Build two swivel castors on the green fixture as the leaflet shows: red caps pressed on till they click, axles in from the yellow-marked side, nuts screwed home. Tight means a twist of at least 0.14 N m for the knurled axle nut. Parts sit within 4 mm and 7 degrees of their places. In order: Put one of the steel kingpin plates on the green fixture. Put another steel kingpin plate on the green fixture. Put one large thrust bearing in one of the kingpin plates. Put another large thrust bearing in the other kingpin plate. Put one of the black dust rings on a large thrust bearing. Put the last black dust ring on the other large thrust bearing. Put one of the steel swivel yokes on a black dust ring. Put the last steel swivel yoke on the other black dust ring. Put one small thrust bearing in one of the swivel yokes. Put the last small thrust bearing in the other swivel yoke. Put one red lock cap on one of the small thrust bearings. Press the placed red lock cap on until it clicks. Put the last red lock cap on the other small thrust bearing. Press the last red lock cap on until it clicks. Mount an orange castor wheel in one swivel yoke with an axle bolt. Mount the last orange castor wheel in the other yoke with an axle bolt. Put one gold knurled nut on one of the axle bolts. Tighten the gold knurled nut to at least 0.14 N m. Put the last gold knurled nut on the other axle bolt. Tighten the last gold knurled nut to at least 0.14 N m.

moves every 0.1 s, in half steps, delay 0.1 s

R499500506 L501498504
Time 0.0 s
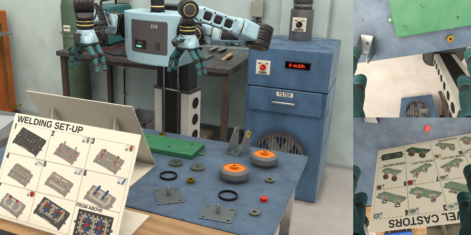C519 R420588655500600500582500443112t519434631i519566631m481566631r481434631e416554728 L509592663500600500418500557112t519566631i519434631m481434631r481566631e578564684

hold
L498500502500500502500
L494502503502498504500
L492506501505496507500
L486508502507494509500
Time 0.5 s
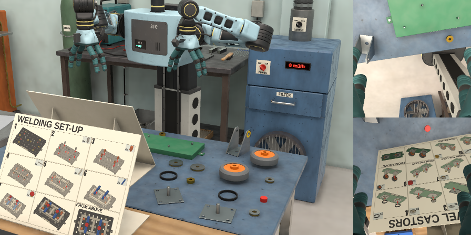C519 R420588655500600501582500443112t519434631i519566631m481566631r481434631e416554728 L509592663499600500418499557112t519566631i519434631m481434631r481566631e578565684

Re504502499 L482510502508494513500e495524495
L474510503510494515500e493528489
L464512505512496517500e488536483
L454512506514498518500
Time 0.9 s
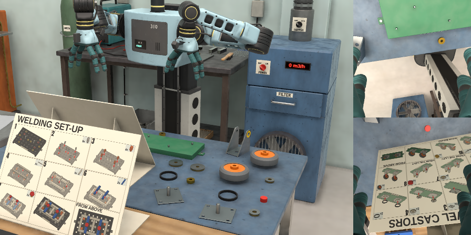C519 R420588655500600500582500443112t519434631i519566631m481566631r481434631e416554728 L506594663492600505416491553112t519566631i519434631m481434631r481566631e577568683

L444512507514500518500e470534472
L437510510514502516500e463530466
R501498506 L427508515512504515500e459522463
L422504518510508513500e453512460
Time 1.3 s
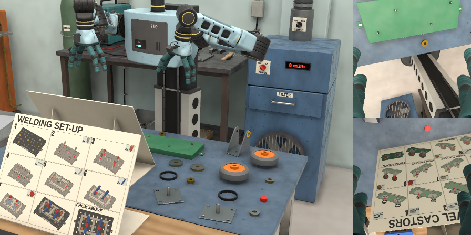C519 R420588655500600500582500443112t519434631i519566631m481566631r481434631e416554728 L498597664483598514417478551112t519566631i519434631m481434631r481566631e573574679

L418500522507510509500e450500458
L420498522505512505500e442486457
L424498524502512500500e444472459
L430498521497510494500e443460461
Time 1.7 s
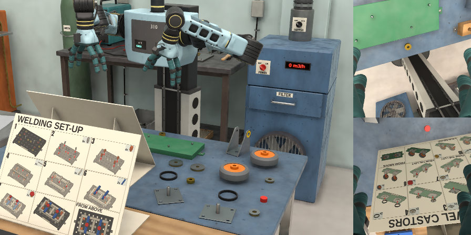C519 R420587655500600501582500443112t519434631i519566631m481566631r481434631e417554728 L485597667478596520421471554112t519566631i519434631m481434631r481566631e565575672

Re504500499 L440498518493508491500e445448467
L449496512488506487500e448440474
L462498505486502486500e458432483
L473498497484498484500e465428490
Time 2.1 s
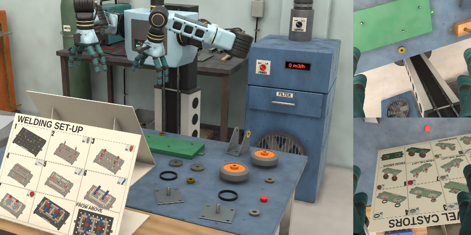C519 R420587655500600501582500443112t519434631i519566631m481566631r481434631e416554728 L474597669484597518423476559112t519566631i519434631m481434631r481566631e555568666

L483496492482496484500e469432496
L490496487482494486500e474436501
L496496484482494486500e480442504
L500494482484492488500e485452506
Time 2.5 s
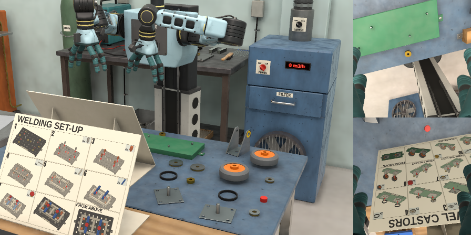C519 R420587655500600501582500443112t519434631i519566631m481566631r481434631e416554728 L471597667493599509421489560112t519566631i519434631m481434631r481566631e549556665

L502494484487494492500e489460507
L503494490491494493500e493470507
L501496496
hold
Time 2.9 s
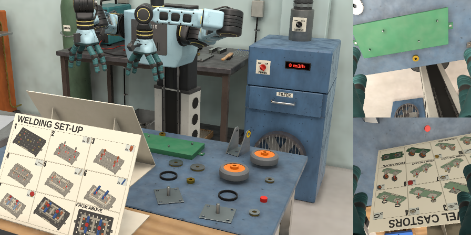C519 R420587655500600501582500443112t519434631i519566631m481566631r481434631e417554728 L471597664499600502418498557112t519566631i519434631m481434631r481566631e547549666

L500498502
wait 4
L499498504
L499498506
hold
hold
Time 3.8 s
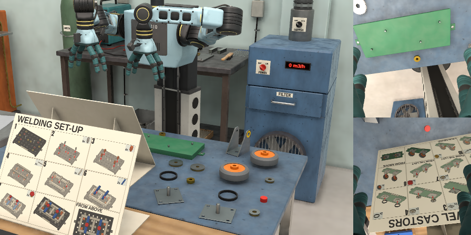C519 R420587655500600501582500443112t519434631i519566631m481566631r481434631e417554728 L471596664500600501417500556112t519566631i519434631m481434631r481566631e547548666

hold
hold
B500504499
B501511496
B502521493
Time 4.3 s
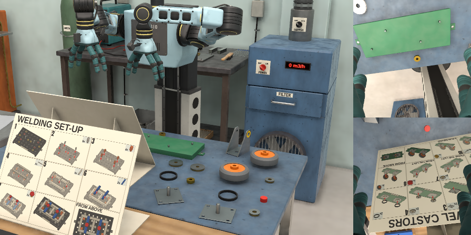C519 R420587655500600500582500443112t519434631i519566631m481566631r481434631e417554728 L471596664500600501417500556112t519566631i519434631m481434631r481566631e547548666

B503530490
B503539487
B504546485
B504551483
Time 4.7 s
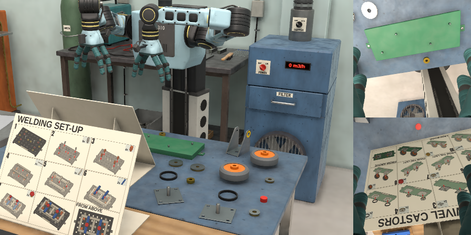C519 R427587648500600500580500440112t519434631i519566631m481566631r481434631e425554722 L478596655500600501419500559112t519566631i519434631m481434631r481566631e553548656

L502498502 B505555481
B505558480
B505559480
B505559480
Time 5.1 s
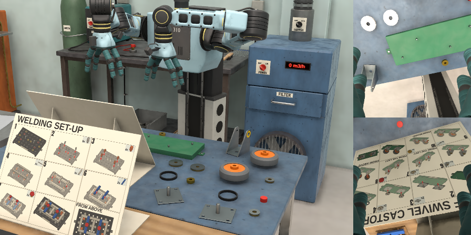C519 R439587636500600500577500436112t519434631i519566631m481566631r481434631e440554711 L490596640500600501423500564112t519566631i519434631m481434631r481566631e565548638

B505557481
B505553483
B504547485
B504540486
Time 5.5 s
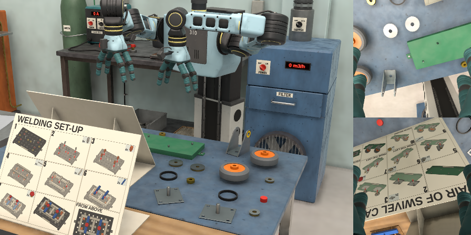C519 R450587622500600501573500432112t519434631i519566631m481566631r481434631e455554698 L501596625500600501427499568112t519566631i519434631m481434631r481566631e575548618

B503532489
B502523492
B501514495
hold
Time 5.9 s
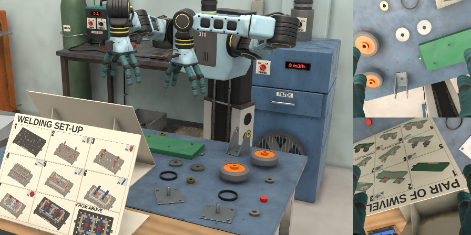C519 R455587615500600501571500430112t519434631i519566631m481566631r481434631e463554690 L506596616500600501429499570112t519566631i519434631m481434631r481566631e581548606

hold
hold
hold
hold
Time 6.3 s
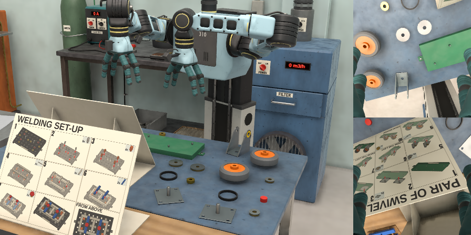C519 R454587616500600500571500430112t519434631i519566631m481566631r481434631e464554689 L506596617500600501429500570112t519566631i519434631m481434631r481566631e581548605

hold
hold
hold
L501504496500498500500t500498500i500503500m500503500r500498500
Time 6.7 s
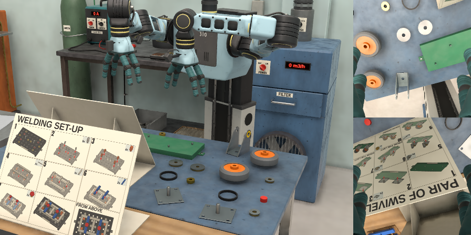C519 R455587616500600501571500430112t519434631i519566631m481566631r481434631e464554689 L507596616500600501429499570112t519566631i519434631m481434631r481566631e582548605

L504512485502496498500t500488500i500512500m500512500r500488500
L510524468504492498500t500488500i500512500m500512500
L512532454505490495500t500489500i500511500m500511500r500489500
L517542441507486495500t500489500i500511500m500511500r500489500
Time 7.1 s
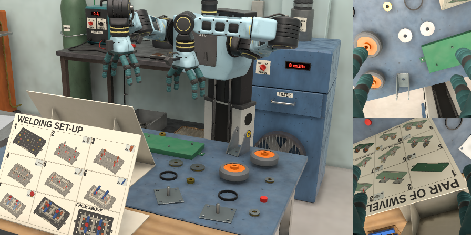C519 R455587616500600500571500430112t519434631i519566631m481566631r481434631e464554689 L507599613501600502427499568095t519555631i519444631m481444631r481556631e582549604

L518548435507484493500t500489500i500511500m500511500r500489500
L519552429507484495500t500489500i500511500m500511500r500489500
L521554429507482495500t500489500i500511500m500511500r500489500
L523554427505482495500t500489500i500511500m500511500r500489500
